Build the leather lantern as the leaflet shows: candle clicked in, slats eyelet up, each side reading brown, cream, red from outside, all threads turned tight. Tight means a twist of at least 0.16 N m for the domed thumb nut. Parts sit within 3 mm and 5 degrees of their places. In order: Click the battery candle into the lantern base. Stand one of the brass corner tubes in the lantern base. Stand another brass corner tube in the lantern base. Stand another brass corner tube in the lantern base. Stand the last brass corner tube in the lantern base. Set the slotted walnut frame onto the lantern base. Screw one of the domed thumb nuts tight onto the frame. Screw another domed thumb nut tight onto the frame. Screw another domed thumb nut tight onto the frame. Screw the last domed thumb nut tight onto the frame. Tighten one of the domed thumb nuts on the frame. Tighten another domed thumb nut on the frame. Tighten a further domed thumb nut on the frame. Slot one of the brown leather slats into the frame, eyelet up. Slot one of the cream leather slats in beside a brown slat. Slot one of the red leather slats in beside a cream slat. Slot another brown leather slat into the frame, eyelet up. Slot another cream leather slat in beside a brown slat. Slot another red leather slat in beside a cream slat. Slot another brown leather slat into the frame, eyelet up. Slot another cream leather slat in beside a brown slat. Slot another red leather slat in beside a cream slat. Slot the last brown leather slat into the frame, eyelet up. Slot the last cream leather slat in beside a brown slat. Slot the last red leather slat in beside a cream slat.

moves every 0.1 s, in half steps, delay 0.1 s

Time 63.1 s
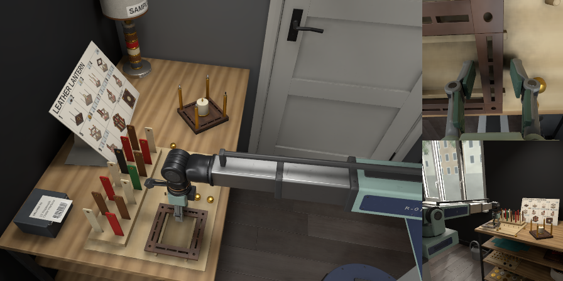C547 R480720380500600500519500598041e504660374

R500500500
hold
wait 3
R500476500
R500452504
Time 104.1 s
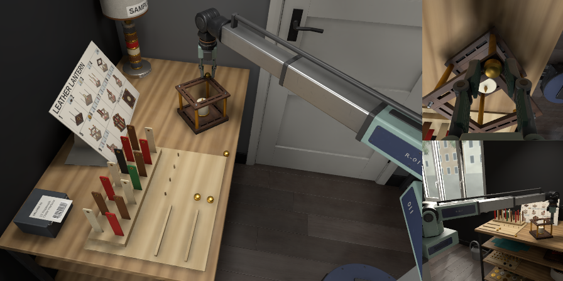C547 R500688520500600500600500508031e517632501

R500500500500360500500
R500500500500360500500
R500500500500360500500
R500500500500360500500
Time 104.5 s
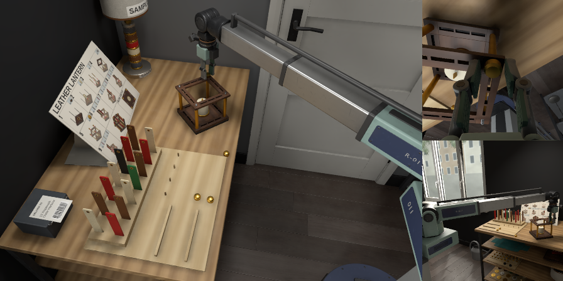C547 R500688520500600500558500581031e516632501

R500500500500360500500
R500500500500360500500
R500500500500360500500
R500500500500360500500
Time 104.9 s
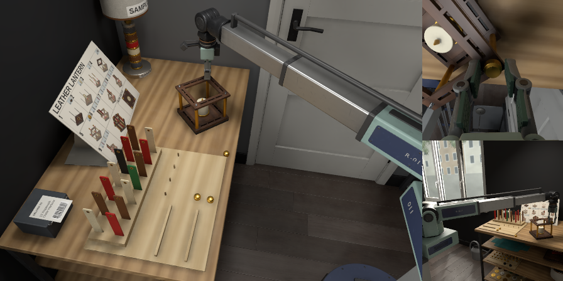C547 R500688520500600500494500600031e516632501

R500500500500360500500
R500500500500360500500
R500500500500368500500
R500500500500404500500
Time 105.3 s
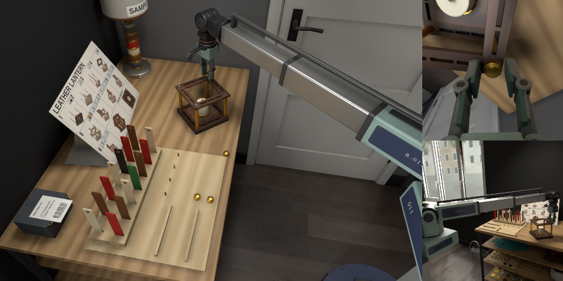C547 R500688520500600500420500560031e516632501

R500500500500444500500
hold
R500500500500494500481
hold
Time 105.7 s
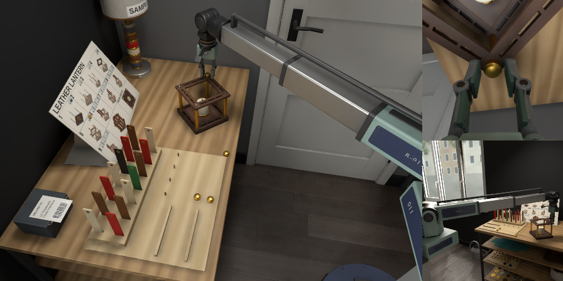C547 R500688520500600500405500531031e516632501

hold
hold
hold
hold
R500500500500546500500
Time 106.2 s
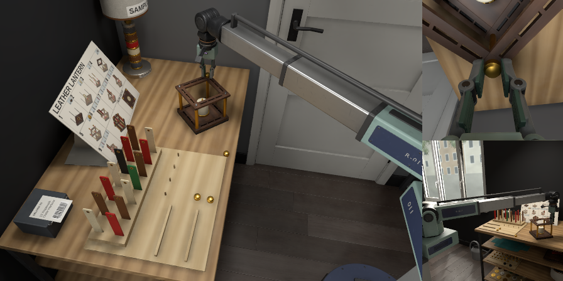C547 R500688520500600500405500531022e516632501

R500500500500592500500
R500500500500630500500
R500500500500644500500
R500500500500648500500
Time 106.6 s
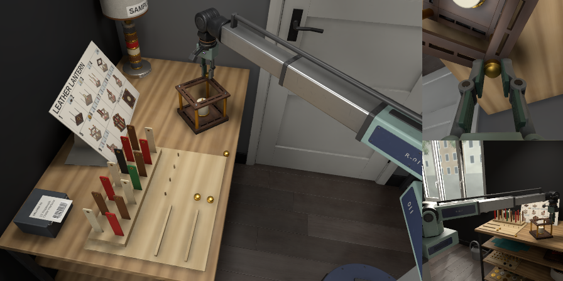C547 R500688520500600500423500564022e516632501

R500500500500650500500
R500500500500650500500
R500500500500650500500
R499500498500650500500
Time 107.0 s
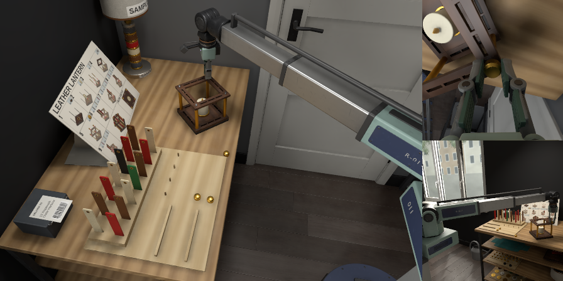C547 R500688520500600500494500600022e516632501

R499500498500650500500
R499500498500650500500
R500500500500644500500
R500500500500604500500
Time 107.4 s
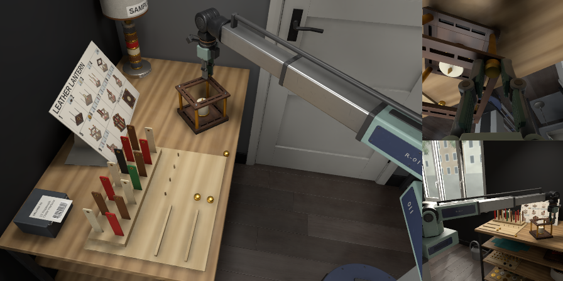C547 R500688520500600500569500572022e516632501

R500500500500560500500
hold
hold
hold
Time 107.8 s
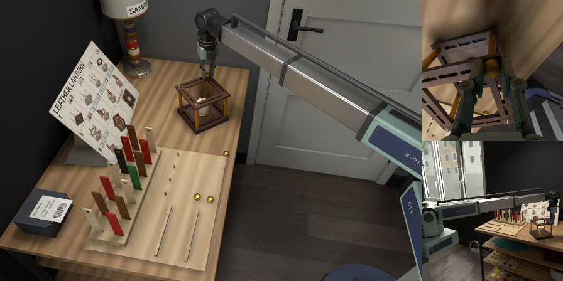C547 R500688520500600500594500534021e516632501

hold
R499500498500544500500
R499500498500588500500
R499500498500626500500
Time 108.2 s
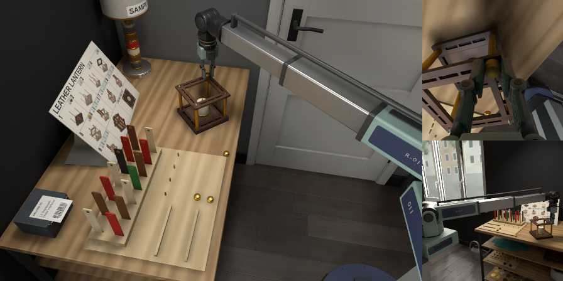C547 R500688520500600500595500530021e516632501

R500500500500632500500
R500500500500600500500
R500500500500558500500
hold
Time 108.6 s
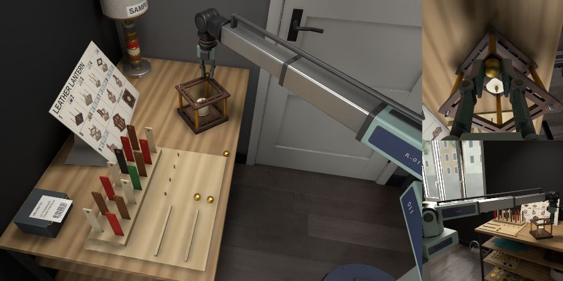C547 R500688519500600500594500466022e516632501

hold
hold
hold
R500500500500546500500
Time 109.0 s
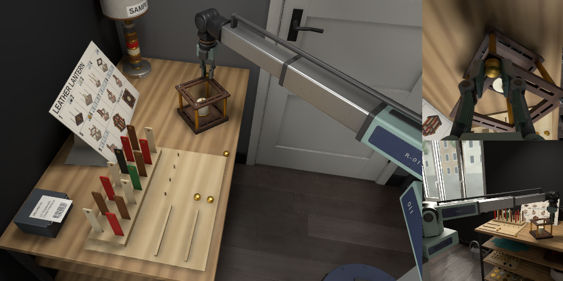C547 R500688519500600500590500457021e516632501

R500500500500590500500
R500500500500626500500
R500500500500632500500
R500500500500598500500
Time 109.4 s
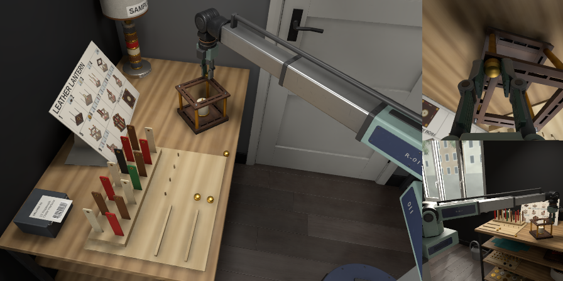C547 R500688520500600500562500422022e516632501

R500500500500558500500
hold
hold
hold
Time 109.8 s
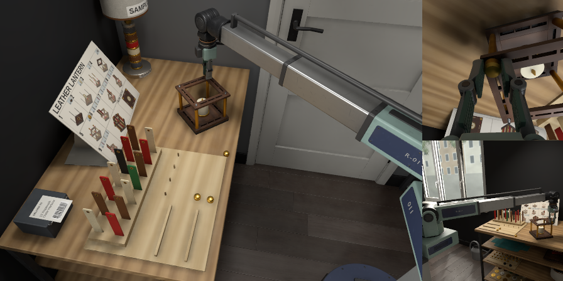C547 R500688520500600500534500406022e516632501

hold
R502500499500502500511
hold
hold
R500500500500500500500
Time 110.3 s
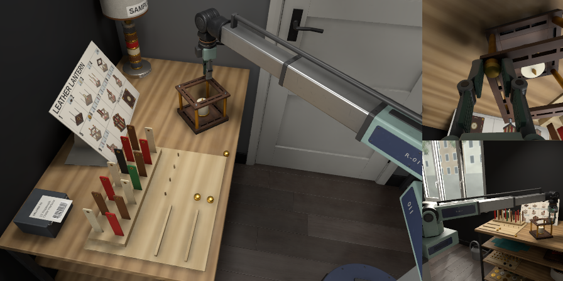C547 R500688519500600500532500405033e516632501

hold
hold
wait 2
R500476500
R501452497500496500505
